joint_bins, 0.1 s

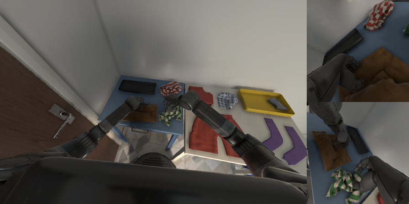R joints 32 30 -51 110 31 -70 22, 429 -64 903, 0 0 -100, 82 57 0, 29, tips 15 25 124, 23 69 125, 6 69 125, -10 40 66, -21 39 60. L joints 21 21 -40 88 8 -63 40, 487 140 786, -3 0 -100, -100 3 3, 44, tips 15 -23 123, 21 -83 126, 4 -82 125, -13 -81 122, -28 -83 110. Torso joints 395. Base. Head 5 55. Camera 63 6 1476, 57 5 -82, 9 -100 0

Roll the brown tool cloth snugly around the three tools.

128 128 128 128 128 128 128 76 128 128 128 128 128 128 128 128 128 128 128 128 128 128 128 128 128 128 128 128 128 128 162 128 129 128 128 127 128 128 126 128 128 126 128 129 129 128 128 128 128 128 128 128
